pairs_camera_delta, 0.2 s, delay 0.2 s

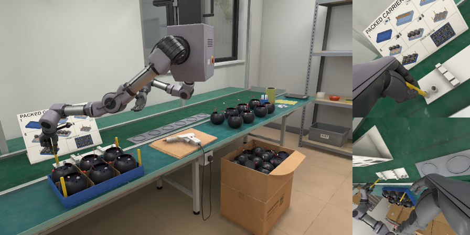R -293 -106 1600, -26 12 -96, -2 99 13, 88, tips 15 -5 124, 25 98 125, 5 98 126, -15 98 122, -38 95 107. L -641 176 1236, 4 96 29, 66 19 -72, 6, tips 15 -33 125, 21 -55 127, 5 -54 126, -11 -40 66, -27 -38 59. Base. Camera 605, -4 -95 -29

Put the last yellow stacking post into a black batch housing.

R: position x=+0 y=+0 z=+0 grip=+1 thumb thumb_x=+0 thumb_y=+0 thumb_z=+0 index index_x=+0 index_y=+0 index_z=+0 middle middle_x=+0 middle_y=+0 middle_z=+0 ring ring_x=+0 ring_y=+0 ring_z=+0 little little_x=+0 little_y=+1 little_z=-1 | L: position x=+0 y=-11 z=-4 rotation rx=+0.0 ry=+0.1 rz=+0.1 grip=-6 thumb thumb_x=+2 thumb_y=-14 thumb_z=-4 index index_x=-1 index_y=+8 index_z=-3 middle middle_x=+0 middle_y=+5 middle_z=-3 ring ring_x=+0 ring_y=+0 ring_z=-3 little little_x=+0 little_y=+0 little_z=-3
